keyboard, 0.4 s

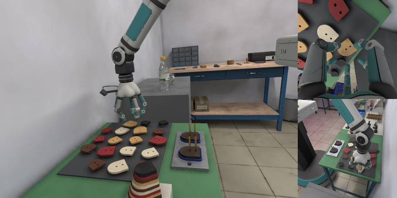R -101 254 709, 1 100 0, 63 0 78, 65, tips 0 -41 146, 38 -12 147, 23 33 147, -24 33 147, -39 -12 146. Base. Camera 303, -2 26 97, 100 9 0

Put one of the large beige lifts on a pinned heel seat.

> a1 f2 w1
